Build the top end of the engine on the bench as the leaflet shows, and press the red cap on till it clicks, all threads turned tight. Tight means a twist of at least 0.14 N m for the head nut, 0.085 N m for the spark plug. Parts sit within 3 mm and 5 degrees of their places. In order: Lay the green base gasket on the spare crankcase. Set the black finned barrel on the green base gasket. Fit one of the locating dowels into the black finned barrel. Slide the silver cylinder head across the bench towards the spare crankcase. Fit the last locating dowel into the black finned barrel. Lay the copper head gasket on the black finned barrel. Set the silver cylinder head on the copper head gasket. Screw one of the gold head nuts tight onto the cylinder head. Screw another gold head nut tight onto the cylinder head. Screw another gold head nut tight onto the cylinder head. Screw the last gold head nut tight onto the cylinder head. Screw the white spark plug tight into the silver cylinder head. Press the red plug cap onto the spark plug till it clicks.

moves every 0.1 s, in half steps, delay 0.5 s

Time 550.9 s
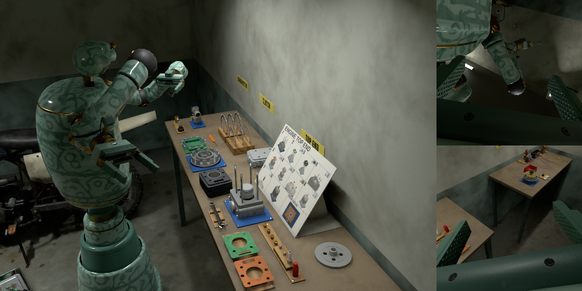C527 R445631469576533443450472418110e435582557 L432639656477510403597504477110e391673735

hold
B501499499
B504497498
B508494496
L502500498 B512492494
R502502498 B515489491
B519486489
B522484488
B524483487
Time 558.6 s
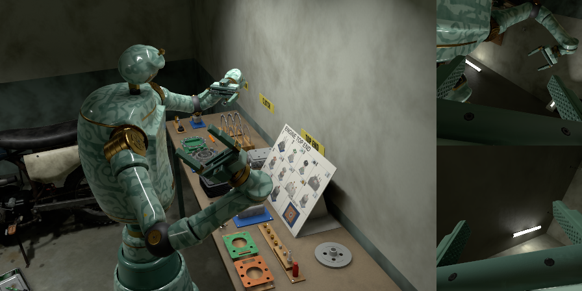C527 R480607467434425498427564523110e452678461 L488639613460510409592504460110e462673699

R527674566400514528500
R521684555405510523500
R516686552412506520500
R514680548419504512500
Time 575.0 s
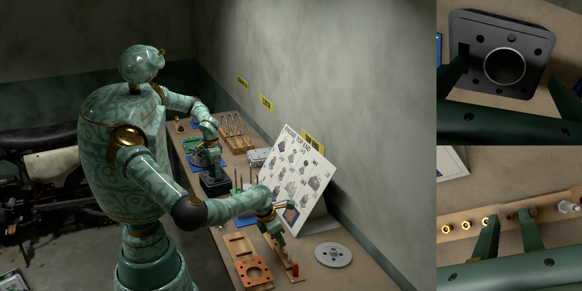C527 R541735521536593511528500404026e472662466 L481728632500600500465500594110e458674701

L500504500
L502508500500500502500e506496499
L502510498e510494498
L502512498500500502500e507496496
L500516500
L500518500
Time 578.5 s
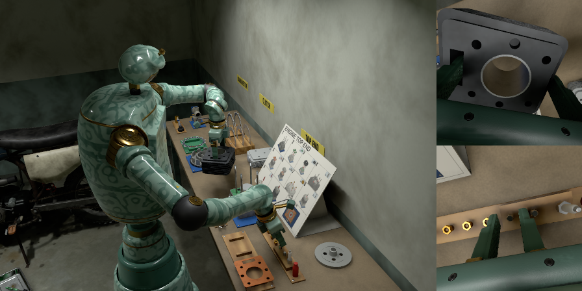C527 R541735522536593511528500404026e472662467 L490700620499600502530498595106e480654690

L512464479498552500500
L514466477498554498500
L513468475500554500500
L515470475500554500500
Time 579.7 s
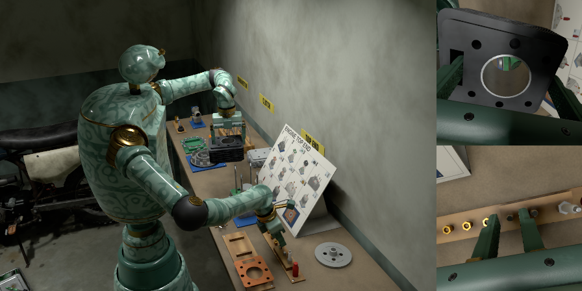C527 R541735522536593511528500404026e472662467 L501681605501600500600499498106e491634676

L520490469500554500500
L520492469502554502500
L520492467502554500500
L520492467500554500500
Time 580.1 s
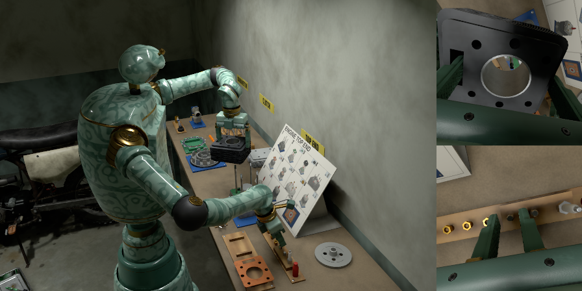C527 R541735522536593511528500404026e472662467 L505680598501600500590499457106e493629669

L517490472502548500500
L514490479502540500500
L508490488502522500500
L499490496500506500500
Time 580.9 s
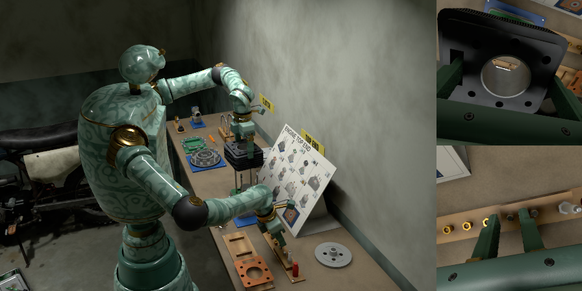C527 R541735522536593511528500404026e472662467 L515680585500600499531499405106e496624655

L498500498504502501500
L497508496
L499510496
L500508498502500500500
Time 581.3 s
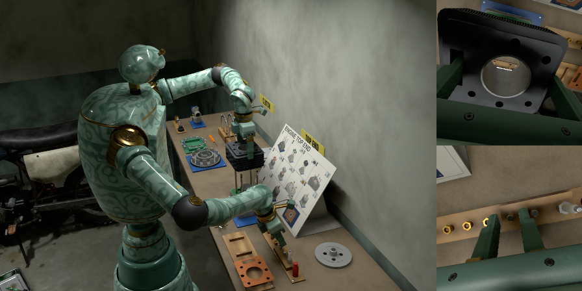C527 R541735522536593511528500404026e472662467 L515680585500600499528499404106e496624655

L498506500
L496502501
L496496501
hold
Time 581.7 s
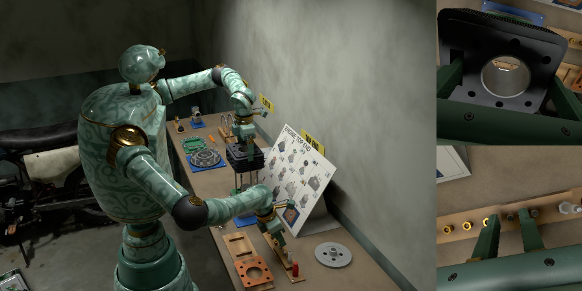C527 R541735522536593511528500404026e472662467 L515682584500600501527501404106e496625653

hold
hold
hold
L496490501
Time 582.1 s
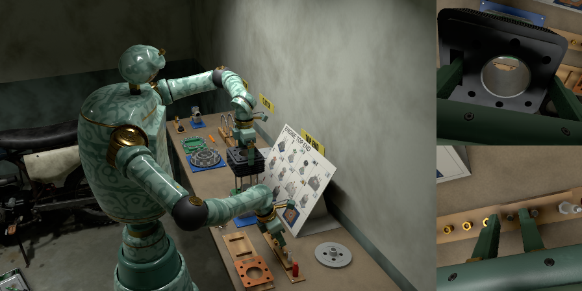C527 R541735522536593511528500404026e472662467 L515686584500600501527501404106e497627653

L494488501
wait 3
L498512500
L498532500e504534501
L496542501e504538501
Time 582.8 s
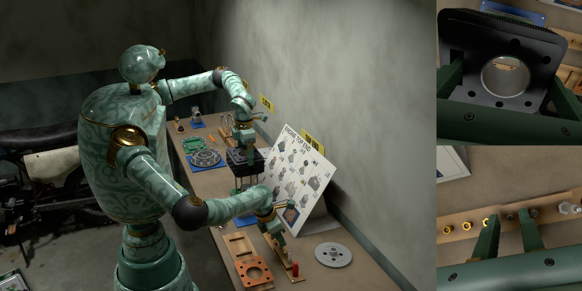C527 R541735522536593511528500404026e472662467 L515686584500600501527501404106e497627653

L496540501e502524500
L496540501e502524498
L498540500e501526496
L498540500e501524496
L498538500e501522494
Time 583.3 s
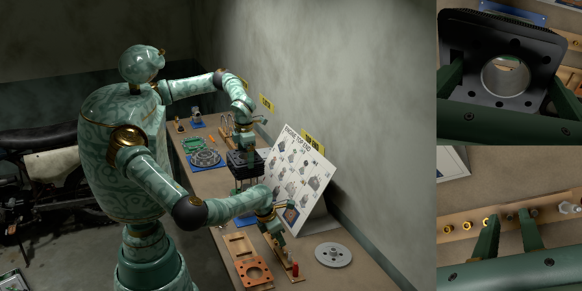C527 R541735522536593511528500404026e472662467 L515692584500600501527501404106e497633653

L496536501e501522494
L496532501e499520496
L496522501e499514496
L498512500e499506496
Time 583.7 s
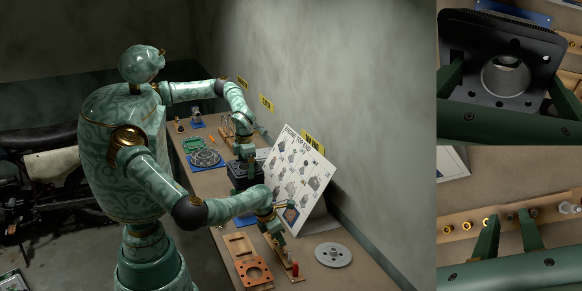C527 R541735522536593511528500404026e472662467 L515702584500600501527501404106e498638653

L498508500e501504496
L498506498e501504496
L498500500e500500498
Le500494498
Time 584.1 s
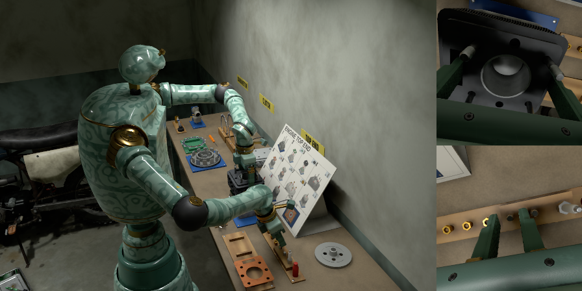C527 R541735522536593511528500404026e472662467 L515714584500600501527501404106e497646652

hold
L496492501
L496500501502500500510
hold
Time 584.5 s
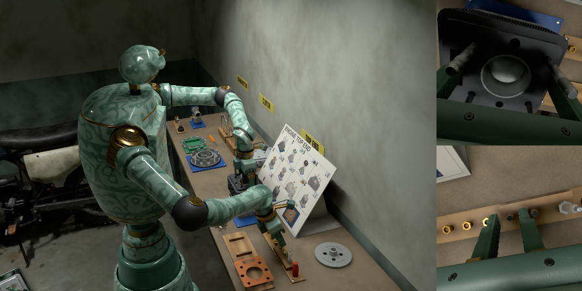C527 R541735522536593511528500404026e472662466 L515717584500600501527501404106e497647652

L498498500
L500496500
R500502500 L498494500
R498514500500500498500 L498484500
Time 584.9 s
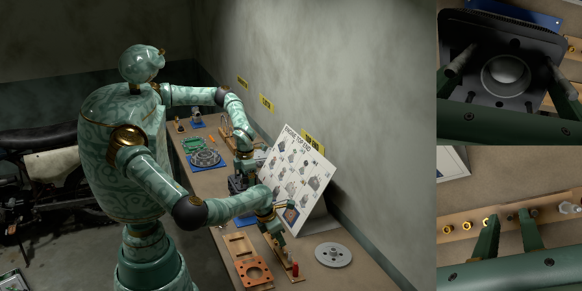C527 R541735522536593511528500404026e472662467 L515717584500600501527501404106e497647652

R498526502 L498472502
R500524502 L498462502
R500514502 L498454500
R498506500 L498436500
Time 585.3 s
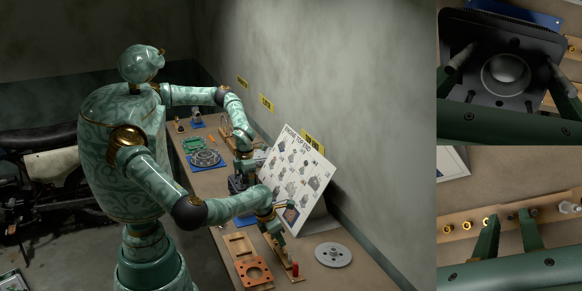C527 R541735522536593511528500404026e472662467 L515717584500600501527501404110e497647652

R498500500500502498474 L498422500
L498426500
R500498500500500500500 L498442500
L500468500
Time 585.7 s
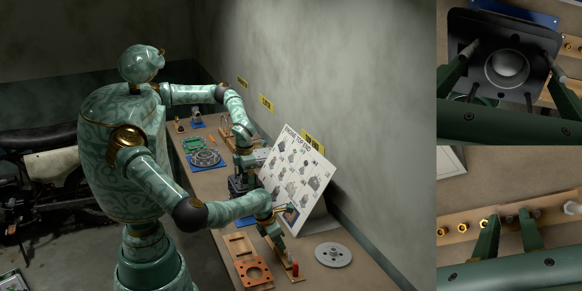C527 R541740522536593511528500404026e472664468 L515711584500600501527501404110e498644652

hold
hold
hold
hold
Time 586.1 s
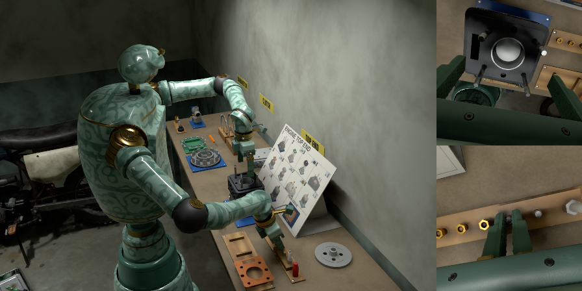C527 R541741522537592510527500404009e472665468 L515696584500600501527501404110e497634653

hold
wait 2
L500500500
hold
L500500500
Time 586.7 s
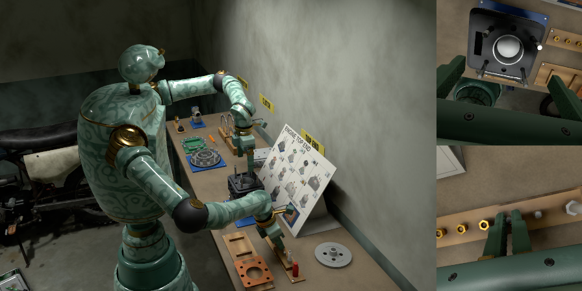C527 R541741522537592510528500404008e472665468 L515693584500600501527501404110e497631653

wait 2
L504496518500476500500
L507494535500448500500
L510496549500426500500
L511498555498412500460
L511500557498408500460
L511502557500406500460e486526552
L511502555500406500472
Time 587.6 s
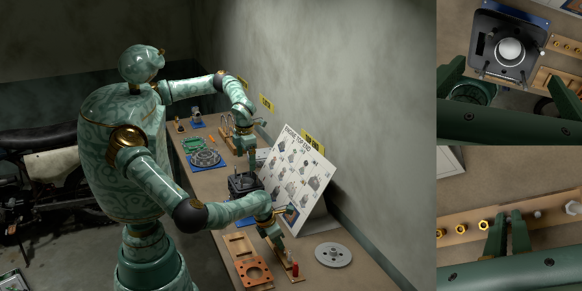C527 R541741522537592510528500404008e472665468 L516692586500600502539501408110e497632654

R498496500 L513504555500406500500
R498476502 L513504555500406500500
R498454509 L511504555500406500500
R493436526 L511504557500406500500
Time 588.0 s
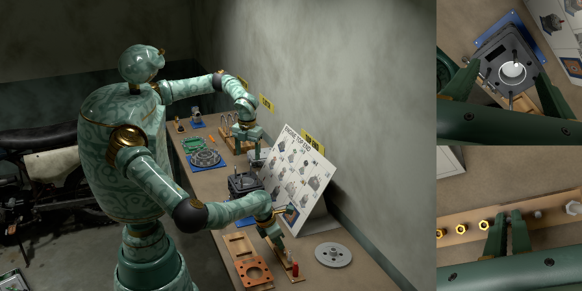C527 R541741522537592510528500404008e472665468 L518692599499600501588501452065e495634665

R491422538 L511502557500406498500
R489414547 L511502557500406500500
R487412549 L513502555498406500500e476524535
R490412551 L513504555500406500500e476528531
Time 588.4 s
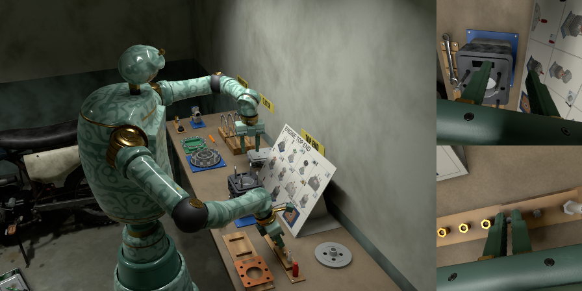C527 R541737522537592510527500404008e472664467 L521693611498600500597502522046e491639675

R488412553 L513504555500406500500
R487414558 L513502555500406500500
R486422562 L511504555500406500500
R483430571 L513504556500406498500
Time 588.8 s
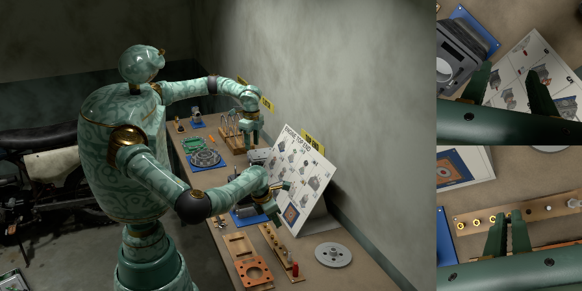C527 R539720531537592510527499404008e474657467 L524694623499600499558502581046e486643683

R483440579 L516508558500406500500
R481454587 L518512558500406500500
R480468594 L522518559500404500500
R478482596 L529530562500406500500
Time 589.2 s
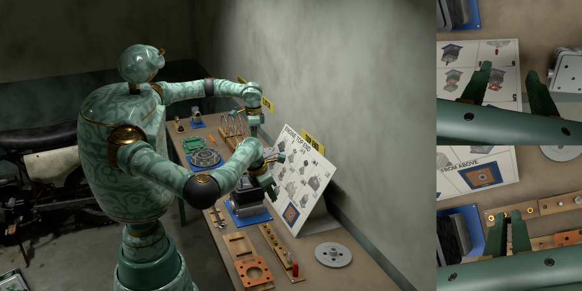C527 R536701543537592510528499404008e480649472 L527695636499600498490502599046e481649690

R479494598502498502500 L537544562500408500500
R479506598 L547562560500416500500e500528492
R479520590 L554580557500428500500e511526482
R486544562 L548594546500446500500e513532473
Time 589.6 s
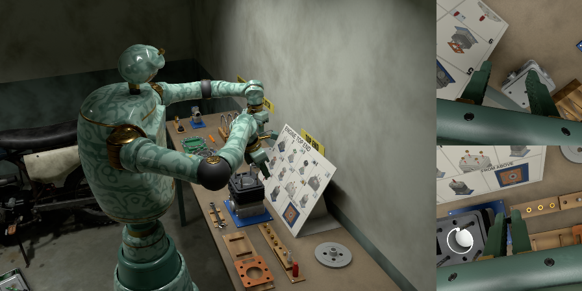C527 R532689561537592510528499404008e489642483 L530697648501600499426501568046e476652695

R492564532 L534600530500464500500e510540469
R496570509500500500500 L519590513502482500500
R498560500e499526504 L506570501502494498500
R498534498e500504500 L500536498
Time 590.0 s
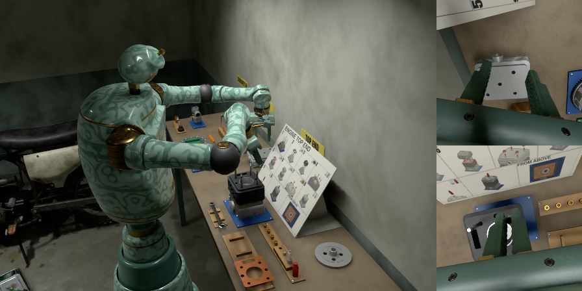C527 R527689582536593511528500404008e496640502 L539709662500600499400500507046e475658695

L498510498
hold
hold
R500500500
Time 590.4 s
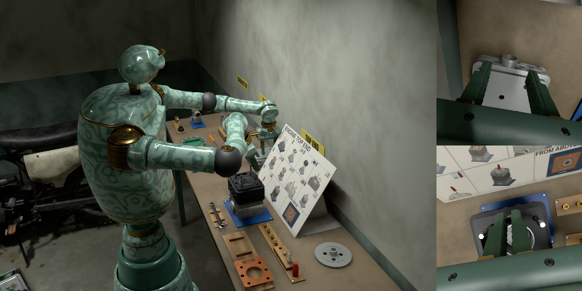C527 R526704589536593510528500404008e497649511 L545731668499600500402499483046e477668688

hold
R498502500
R498508498502502500500
R498514498
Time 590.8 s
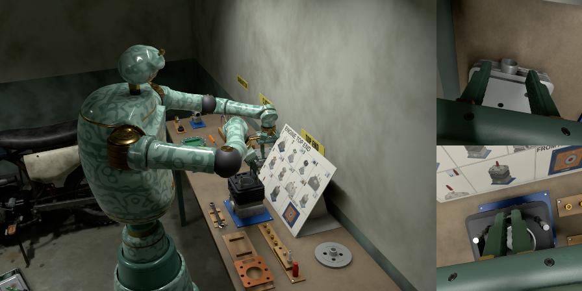C527 R525705589536593510528500404008e497648511 L545733668500600500401500483046e477668688

R498514498
R498514498
R500514500
R500512500e500500500
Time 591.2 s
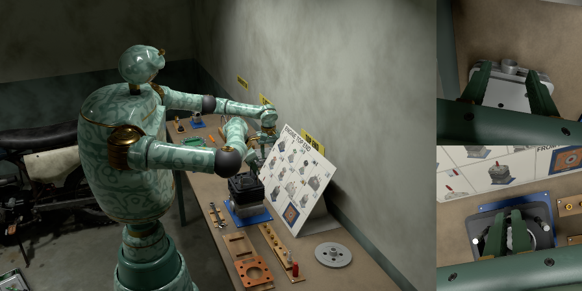C527 R525706589536593511528500404008e497649511 L545733668500600500401500483046e477668688

hold
R500506500500500500500
hold
hold
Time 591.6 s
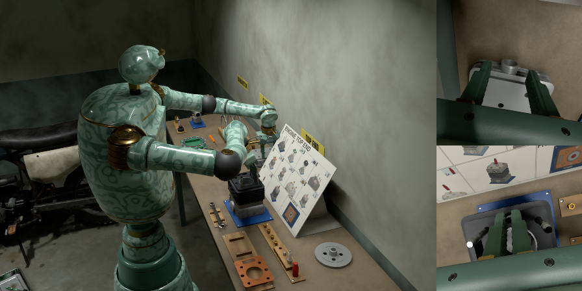C527 R525709589536593511527501404008e497651510 L545733668500600500401500483046e477668688

R498502500500500500510
R498498500500500500509
R500486502
R502474502
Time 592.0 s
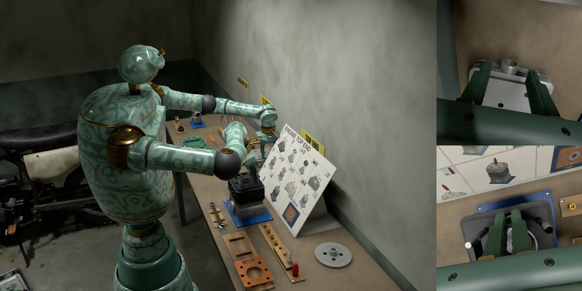C527 R525710589536592511527501404008e497650510 L545733668500600500401500483046e477668688

R506478501
R511488502
L500500500
hold
hold
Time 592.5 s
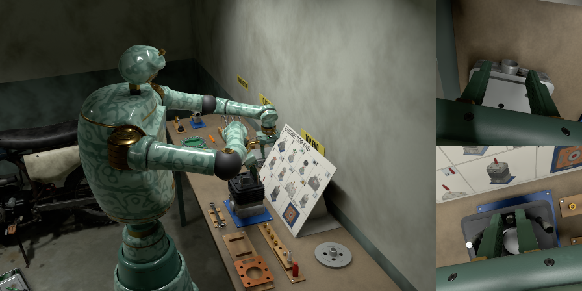C527 R525709589536592511527501404018e497650510 L545733668500600500401500483046e477669688

R498500498500500500483
hold
R500500500
hold
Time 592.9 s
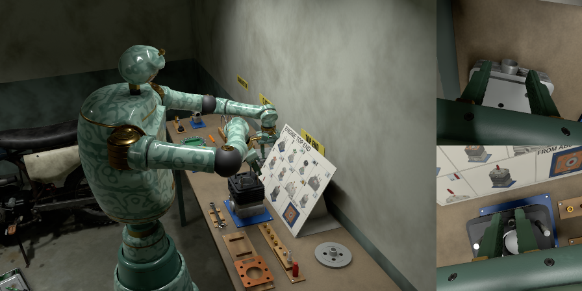C527 R527706589536593511527501404017e497648511 L545733668500600500401500483046e477668688

hold
R498502500
R498506500
R500510500
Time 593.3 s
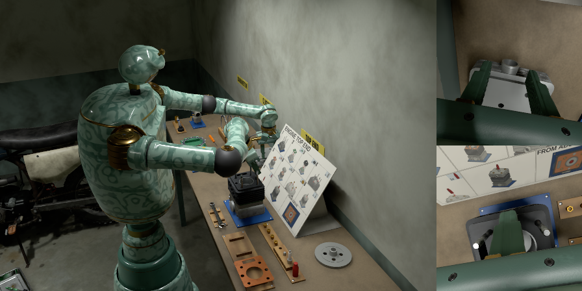C527 R527706589536593511527501404000e497648511 L545733668500600500401500483046e477668688

R500512498
R498512498
R498518498
R500522498
R498524498
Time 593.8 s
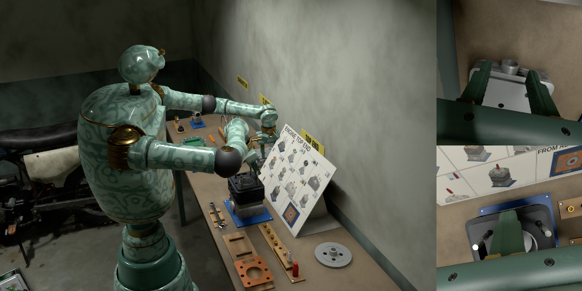C527 R527707589536592511527501404000e497649511 L545733668500600500401500483046e477668688

R498526498
R498530498
hold
hold
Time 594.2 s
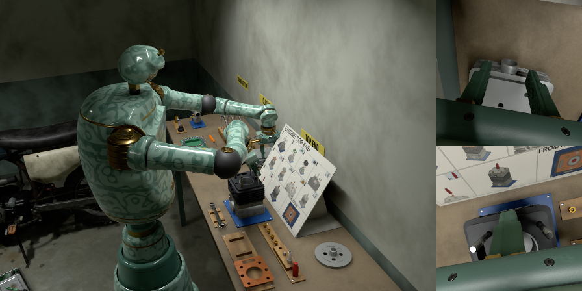C527 R527709589537592512527501404000e497650511 L545733668500600500401500483046e477668688

R498498498
R498464498498500502526
R502420498502500498500
R501404485
R509442445
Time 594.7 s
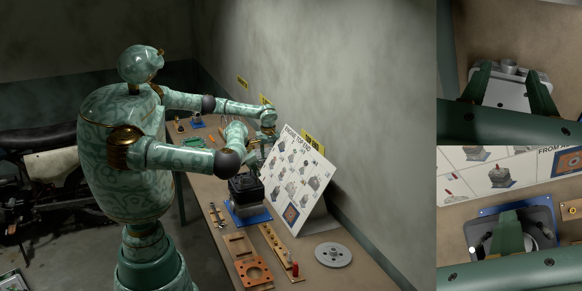C527 R527709589538592512527501404000e497650511 L545732668500600500401500483046e477668688

R520492404
R524518383
R523522381498498502500
R522522384
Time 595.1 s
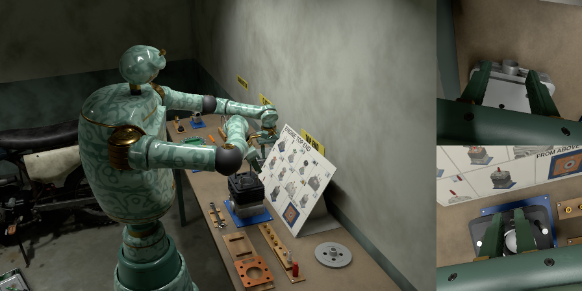C527 R527700589538592512527501404026e498645510 L545733668500600500401500483046e477669688

R522522385
R522524385
R524526385
R521540390498500502500
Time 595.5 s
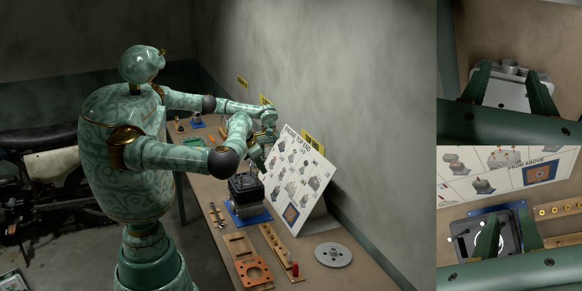C527 R531695571538592512527501404026e494641493 L545733668500600500401500483046e477669688

R519558400
R516580417
R513596434
R510604449
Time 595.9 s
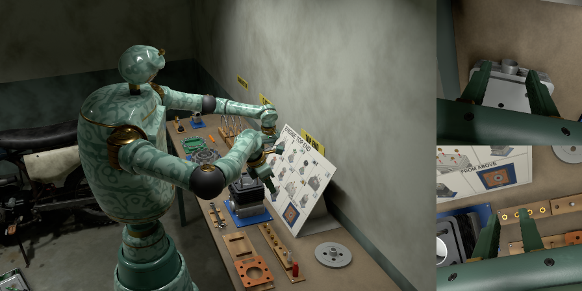C527 R536700546537592512528501404026e483644474 L545733668500600500401500483046e477668688

R507604462
R505586473
R502560481
R500532492
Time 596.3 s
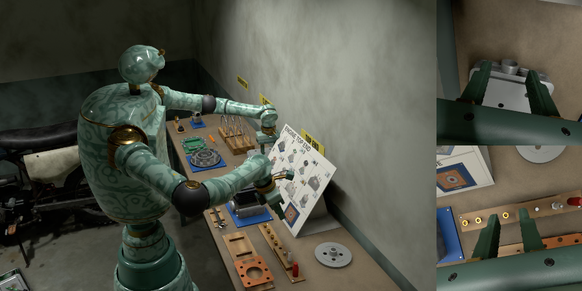C527 R541713524536593511529501404026e473650464 L545733668500600500401500483046e477668688

R500510500498500500500
hold
hold
L496518501
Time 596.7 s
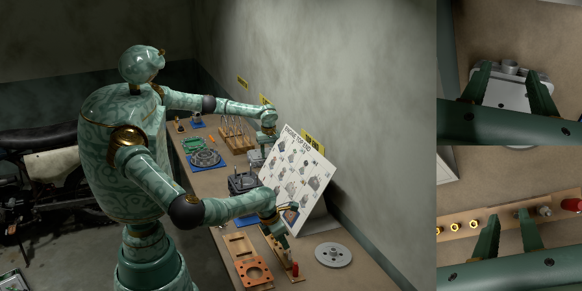C527 R543734514536593511528501404026e470659464 L545733668500600500401500483046e477668688

L494536501500500502500
L496546501
L498544500
L498534502
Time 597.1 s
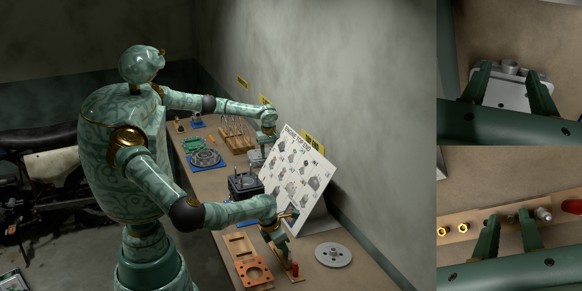C527 R543739514536593511529500404026e470661465 L545733668500600500401500483046e477668688

L498522500
L500510500
L498502502500500500460
L499498504500500500460
